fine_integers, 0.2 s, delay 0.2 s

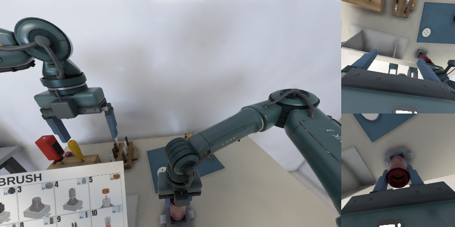R 288 -63 115, 0 0 -100, -7 -100 0, 50. L 384 162 332, 0 0 -100, 0 -100 0, 110. Base. Head -9 29. Camera 119 -14 529, 86 -13 -49, -15 -99 0
28802,-6271,11521,-31390,1110,41,5015,38373,16194,33162,31412,19,26,11000,0,0,0,-1512,5141

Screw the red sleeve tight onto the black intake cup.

28888,-6236,11401,-29044,11856,-32,6015,38398,16202,33145,31411,19,20,11000,7,-1,0,-1512,5141
